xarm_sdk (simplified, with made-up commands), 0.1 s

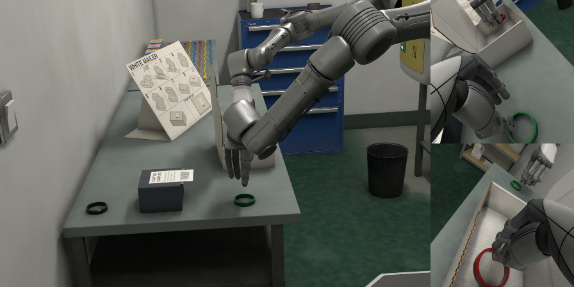R 611 -64 944, 0 4 -100, 9 99 4, 0, tips 17 44 134, 25 58 135, 6 58 135, -12 54 131. L 644 285 944, 0 -4 -100, -16 99 -4, 28, tips 15 -29 134, 25 -73 135, 6 -73 135, -12 -73 131. Base. Camera 686 1707 1580, 2 -94 -35, -100 1 -6
right.set_servo_cartesian([611.3, -64.3, 944.1, 177.5, -0.4, 174.8])
right.set_gripper_position(0)
right.move_thumb(17.5, 44.3, 134.2)
right.move_index(24.9, 58.0, 135.1)
right.move_middle(5.8, 58.2, 135.2)
right.move_ring(-11.5, 53.9, 131.4)
left.set_servo_cartesian([644.3, 285.5, 943.9, -177.6, -0.1, -171.1])
left.set_gripper_position(227)
left.move_thumb(15.0, -28.9, 133.7)
left.move_index(24.7, -72.7, 135.1)
left.move_middle(6.4, -72.9, 135.2)
left.move_ring(-11.6, -73.3, 131.0)
base.move(0.0, 0.0, 0.0)

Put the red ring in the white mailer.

right.set_servo_cartesian([610.7, -64.7, 913.1, 177.5, -0.2, 174.8])
right.move_thumb(15.5, 56.3, 129.3)
right.move_index(23.4, 50.4, 132.2)
right.move_middle(5.7, 54.7, 133.7)
left.set_servo_cartesian([644.3, 285.5, 944.0, -177.6, -0.1, -171.1])
left.move_thumb(14.5, -28.9, 133.7)
left.move_middle(6.4, -72.6, 135.1)
base.move(0.0, 0.1, 0.0)
